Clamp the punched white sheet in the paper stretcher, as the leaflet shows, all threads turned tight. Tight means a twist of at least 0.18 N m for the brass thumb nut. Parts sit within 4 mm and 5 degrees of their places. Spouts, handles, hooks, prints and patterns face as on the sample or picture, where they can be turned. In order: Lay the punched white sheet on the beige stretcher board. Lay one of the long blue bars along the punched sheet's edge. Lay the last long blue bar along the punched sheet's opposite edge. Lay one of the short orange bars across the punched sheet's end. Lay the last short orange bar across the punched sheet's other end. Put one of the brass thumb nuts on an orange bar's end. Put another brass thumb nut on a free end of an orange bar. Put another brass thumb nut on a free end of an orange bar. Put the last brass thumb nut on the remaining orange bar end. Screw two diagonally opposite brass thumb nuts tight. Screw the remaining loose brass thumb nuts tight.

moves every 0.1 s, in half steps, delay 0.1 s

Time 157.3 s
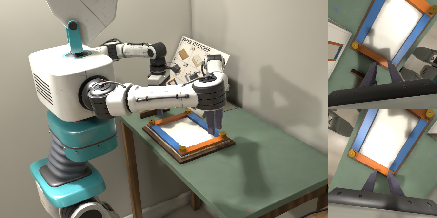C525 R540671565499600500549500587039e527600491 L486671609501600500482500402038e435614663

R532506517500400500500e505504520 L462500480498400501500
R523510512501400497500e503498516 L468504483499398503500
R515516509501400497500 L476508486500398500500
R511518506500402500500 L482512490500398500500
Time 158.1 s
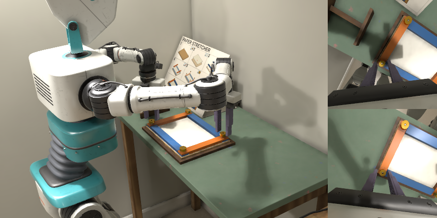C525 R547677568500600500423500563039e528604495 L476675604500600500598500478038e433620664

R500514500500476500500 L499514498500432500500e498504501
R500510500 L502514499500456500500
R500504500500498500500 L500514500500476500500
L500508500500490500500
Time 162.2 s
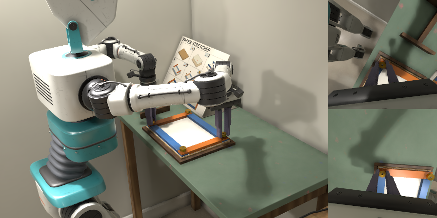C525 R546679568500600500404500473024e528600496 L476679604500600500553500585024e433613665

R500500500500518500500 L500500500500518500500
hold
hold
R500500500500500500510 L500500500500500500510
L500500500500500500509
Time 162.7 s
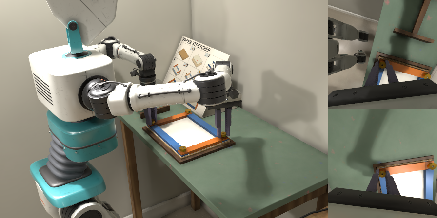C525 R546679568500600500402500481024e528600496 L476679604500600500560500580024e433613665

hold
hold
hold
hold
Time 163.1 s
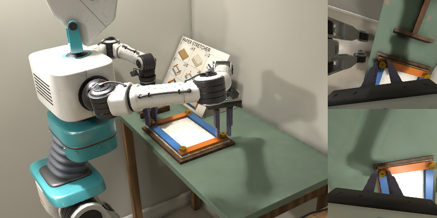C525 R546679568500600500402500481034e528600496 L476679604500600500560500580033e433613665

R500500500500494500500 L500500500500494500500
R500500500500462500500 L500500500500462500500e500496500
R500500500500426500500 L500500500500426500500
R500500500500402500500 L500500500500402500500
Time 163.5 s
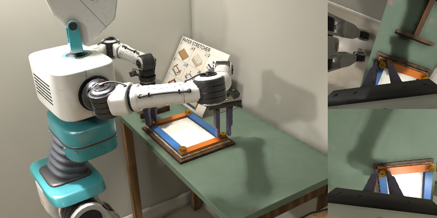C525 R546679568500600500408500461034e528600496 L476679604500600500542500591033e433613665

R500502500500390500500 L500500500500390500500
R500500500500386500500 L500500500500386500500e503500497
R500500500500386500500 L500500500500386500500
R500500500500386500500 L500500500500386500500
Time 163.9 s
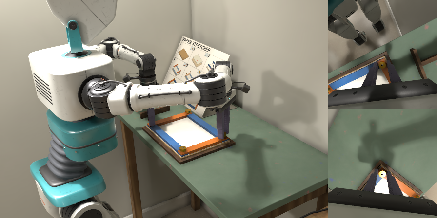C525 R546679568500600500467500406034e528601496 L476679604500600500462500592033e433614665

R500500500500384500500 L500500500500384500500
R500500500500384500500 L500500500500384500500
R500500500500384500500e500498500 L500500500500386500500e502500499
R500500500500386500500 L500500500500386500500
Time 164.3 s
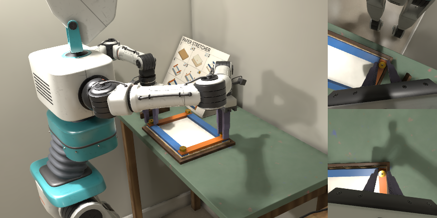C525 R546679568500600500551500414034e528602496 L476679604500600500404500529033e433615665

R500498500500386500500 L500498500500384500500
R500500500500384500500 L500500500500384500500
R500500500500384500500 L500500500500386500500
R500500500500384500500e500498500 L500500500500386500500
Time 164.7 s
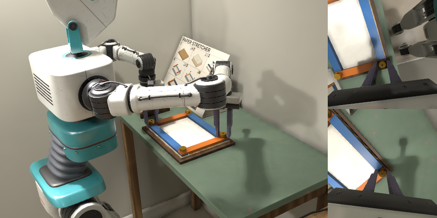C525 R546679568500600500599500485034e528603495 L476679604500600500416500445033e433617665

R500500500500386500500 L500500500498384501500
R500500500500386500500 L500500500498384501500e498506501
R500500500498384501500 L500502500500384500500
R500500500498384501500 L500500500500386500500
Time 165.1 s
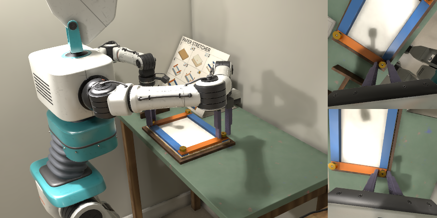C525 R546679568500600500575500566034e528603495 L476679604500600500489500401033e433618665

R500500500500386500500 L500500500500386500500
R500500500500386500500e499498498 L500500500500384500500e500502500
R500500500500384500500 L500500500500384500500
R500500500500384500500 L500500500498386501500
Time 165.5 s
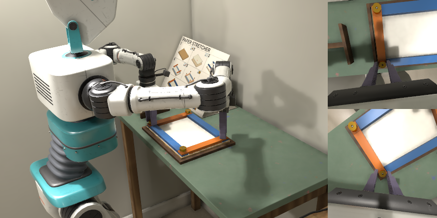C525 R546679568500600500497500600034e528604495 L476679604500600500569500428033e433620665

R500502500500386500500 L500500500498388501500
R500500500498396501500 L500500500500396500500
R500500500498412501484e500498500 L499500498500410500485
R500500500500448500500 L500500500500448500500
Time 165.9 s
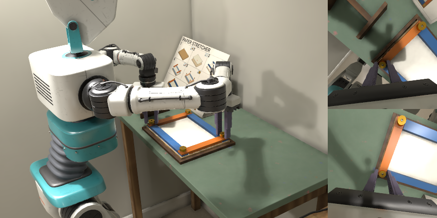C525 R546679568500600500425500566034e528605495 L476679604500600500600500501033e432622664

R500500500500482500500 L500500500500482500500
hold
hold
hold
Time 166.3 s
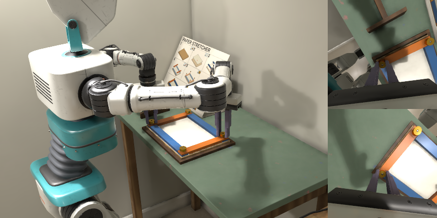C525 R546679568500600500416500554024e528604496 L476679604500600500599500517023e432622664

R502500499500508500500 L500502500500508500494
R502500499500538500500 L500502500500540500500
R502500499500574500500 L500502500500574500500
R502500499500598500500e499496498 L498502501500596500500
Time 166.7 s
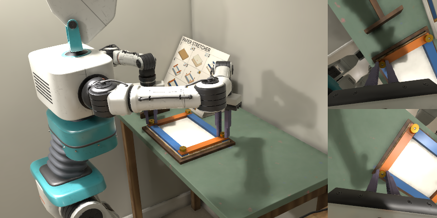C525 R546679568500600500428500569024e528605495 L476679604500600500600500496023e432622664

R502500499499610498500 L498502501500610500500
R502500499499614498500 L498502501500616500500
R502500499500616500500e499494498 L498502501500616500500e503482501
R502500499499616498500 L498502501500614500500
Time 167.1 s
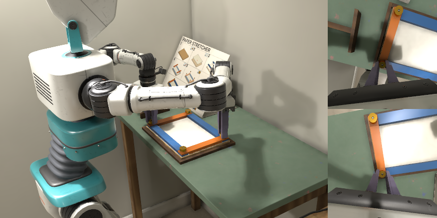C525 R546679568500600500502500600024e528604496 L476679604500600500564500423023e433619665

R504500498499616498500 L498502501500614500500
R503500497500616500500 L498502501500616500500
R501500497500616500500 L498502501500616500500
R501500497499616498500e499492498 L498502501500616500500
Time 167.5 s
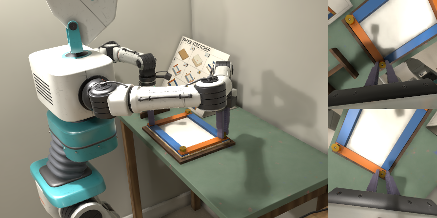C525 R546679568500600500578500562024e528604496 L476679604500600500483500402023e433618665

R501500497499616498500 L498502501500616500500
R501500497500616500500 L498502501502614499500
R501500497500616500500 L498502501502614499500
R500500496498616501500e499494498 L498502501500616500500
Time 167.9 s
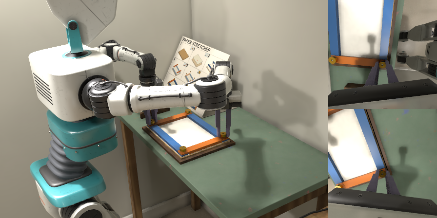C525 R546679568500600501598500479024e528603496 L476679604500600500413500450023e433616665

R500500496498616501500 L498502501500616500500
R498500496498616501500 L498502501500616500500
R498500496498616501500 L498502501500616500500e502488499
R499500498498616501500e500492504 L498502501500614500500
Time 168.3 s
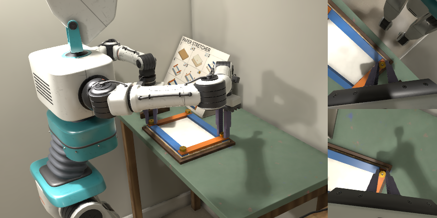C525 R547679568500600500546500411024e528602496 L476679604500600500407500536023e433614665

R499500498498616501500 L498502501500614500500
R499500498500616500500 L498502501500616500500
R499500498500616500500 L500502500500616500500
R499500498500616500500 L500502500500616500500
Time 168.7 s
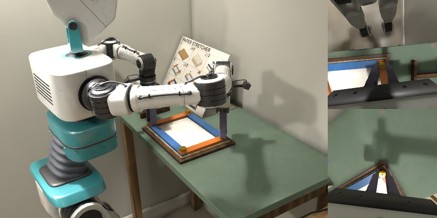C525 R547679568500600500461500408024e528601496 L476679604500600500468500595023e433614665

R499500498500612500500e500488504 L500502500500614500500
R500500500500604500500 L500502500500604500500
R500500500500590500500 L500502500500588500500
R500500500500552500500 L500502500500552500500e500494500
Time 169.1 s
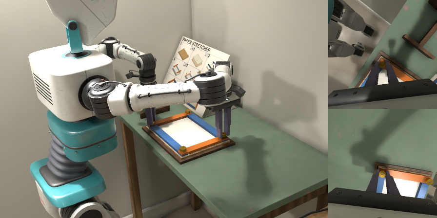C525 R546679568500600500406500466024e528600496 L476679604500600500547500588023e433613665

R500500500500518500500 L500502500500518500500
hold
hold
R500500500500498500510 L500502500500500500510
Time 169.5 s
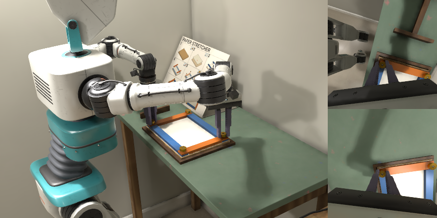C525 R546679568500600500402500481024e528599496 L476679604500600500560500580023e433612665

hold
hold
hold
hold
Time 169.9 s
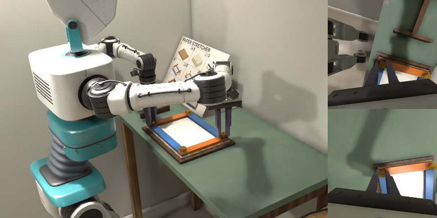C525 R546679568500600500402500480024e528599496 L476680604500600500560500580033e433612665

hold
L500498500
hold
R500500500500494500500 L500500500500492500500
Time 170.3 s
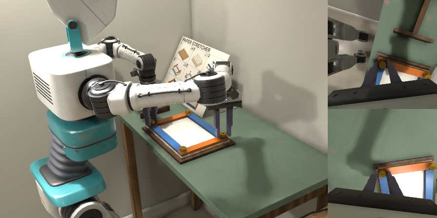C525 R546679568500600500402500480034e528599496 L476679604500600500560500580033e433612665

R500500500500462500500 L500500500500462500500
R500500500500426500500 L500500500500426500500
R500500500500404500500 L500500500500402500500
R500500500500392500500 L500500500500390500500e500502500
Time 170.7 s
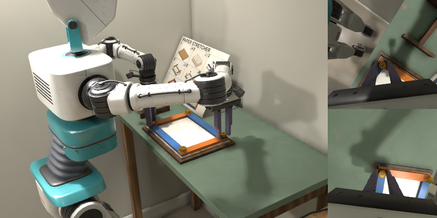C525 R546679568500600500423500437034e528600496 L476679604500600500515500599033e433613665

R500500500500386500500 L500500500500386500500
R500500500500384500500 L500500500500386500500
R500500500500384500500 L500500500500386500500
R500500500500384500500e501498502 L500500500500384500500e502500499
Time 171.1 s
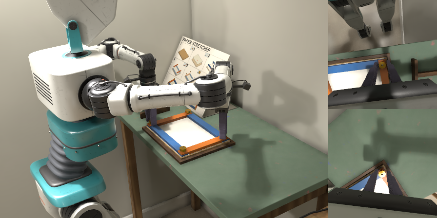C525 R546679568500600500499500400034e528602495 L476679604500600500434500575033e433615665

R500500500500384500500 L500500500502384499500
R500500500500386500500 L500500500500386500500
R500500500500386500500 L500500500500386500500
R500500500500384500500 L501500502500384500500
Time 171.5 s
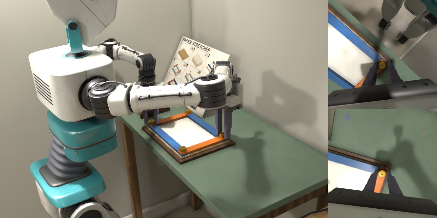C525 R546679568500600500576500435034e528602496 L476679604500600500400500497033e433616665

R500500500500384500500 L500500500500384500500
R500500500500386500500e501496502 L500500500500384500500e502500499
R500500500500386500500 L500500500500386500500
R500500500500384500500 L500500500500386500500
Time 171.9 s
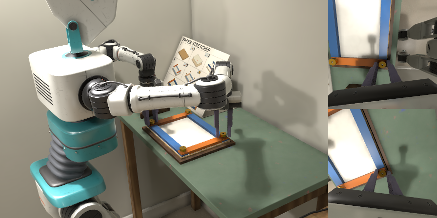C525 R546679568500600500598500518034e528603495 L476679604500600500439501421033e433616665

R500500500500384500500 L500500500498384501500
R500500500500384500500 L500500500498384501500
R500500500498386501500 L500500500500386500500
R500500500498386501500e501496502 L500500500500386500500e503502497
